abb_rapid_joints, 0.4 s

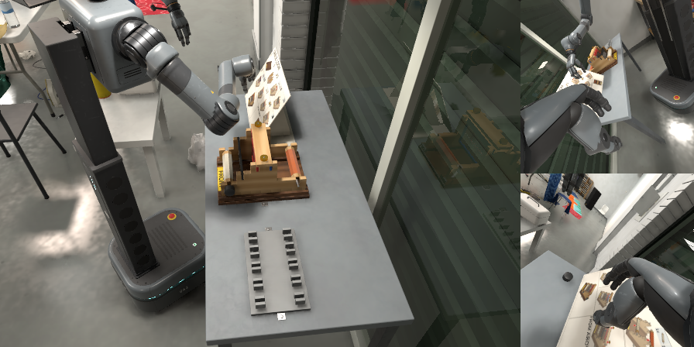R joints 21 45 -48 112 33 -41 12, 547 -63 216, 18 12 -98, 66 73 21, 52, tips 17 12 123, 27 81 125, 6 81 124, -13 40 67. L joints 34 73 -39 73 122 -83 -103, 517 416 247, 8 -9 -99, 16 98 -7, 52, tips 17 -12 124, 27 -81 125, 6 -81 125, -13 -40 66. Torso joints 850. Base. Camera -321 -1236 1105, 45 56 -70, 78 -63 0
T_ROB_R: MoveAbsJ [21.5,45.3,-48.4,111.6,33.3,-40.8,11.8], vmax, fine, tool0;
T_ROB_R: g_MoveTo 51.9;
T_ROB_R: Set_thumb [16.9,12.4,123.1];
T_ROB_R: Set_index [26.6,80.6,124.7];
T_ROB_R: Set_middle [5.6,81.0,124.3];
T_ROB_R: Set_ring [-13.1,40.3,66.7];
T_ROB_L: MoveAbsJ [34.1,72.5,-39.3,73.2,122.1,-82.6,-103.4], vmax, fine, tool0;
T_ROB_L: g_MoveTo 52.1;
T_ROB_L: Set_thumb [16.8,-12.5,123.7];
T_ROB_L: Set_index [26.7,-81.2,124.7];
T_ROB_L: Set_middle [5.6,-80.9,124.7];
T_ROB_L: Set_ring [-13.1,-40.2,66.2];
Set_torso [850.1];
Set_base [0.0,0.0,0.0];

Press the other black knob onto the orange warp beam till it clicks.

T_ROB_R: MoveAbsJ [31.6,29.1,-58.3,99.3,24.0,-50.7,12.2], vmax, fine, tool0;
T_ROB_R: g_MoveTo 52.3;
T_ROB_R: Set_thumb [17.0,12.1,123.1];
T_ROB_R: Set_index [26.7,80.9,125.4];
T_ROB_R: Set_middle [5.6,81.1,124.4];
T_ROB_R: Set_ring [-13.1,40.5,67.2];
T_ROB_L: MoveAbsJ [34.0,72.5,-39.2,73.2,122.2,-82.6,-103.4], vmax, fine, tool0;
T_ROB_L: g_MoveTo 51.9;
T_ROB_L: Set_thumb [16.7,-12.6,123.7];
T_ROB_L: Set_index [26.7,-81.4,124.7];
T_ROB_L: Set_middle [5.6,-80.8,124.7];
T_ROB_L: Set_ring [-13.4,-40.2,65.6];
